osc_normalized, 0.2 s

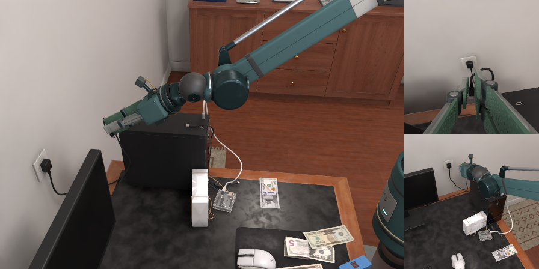R 1119 146 332, 85 0 -52, -10 -98 -17, 12. Camera 735 1076 1065, 9 -78 -62, -99 -11 0

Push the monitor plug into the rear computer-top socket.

[-0.077, -0.144, 0.092, -0.125, -0.215, 0.080, 0.99]
